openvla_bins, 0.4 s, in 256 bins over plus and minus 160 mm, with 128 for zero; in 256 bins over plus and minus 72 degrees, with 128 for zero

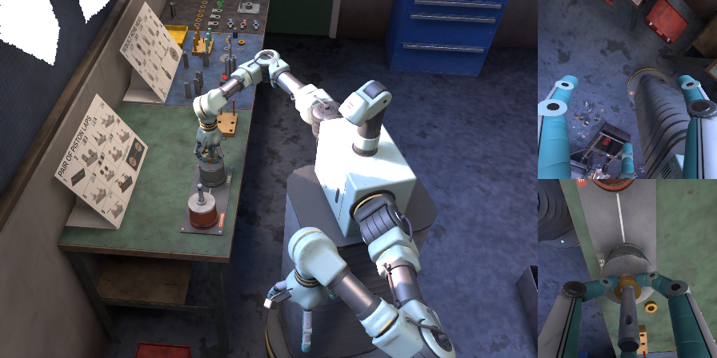R -214 -80 1800, -3 69 73, -74 -50 44, 30, tips 0 -23 146, 22 9 146, -18 15 145. L 79 298 1096, -2 68 73, -87 -37 32, 142, tips 0 82 147, 71 -41 147, -71 -41 147. Base. Camera 1390, 2 -68 -73

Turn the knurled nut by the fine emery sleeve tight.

127 128 128 128 137 138 28 128 128 128 127 130 127 127 126 127 128 128 128 128 128 128 255 128 128 128 128 128 128 128 128 128 128 128 128
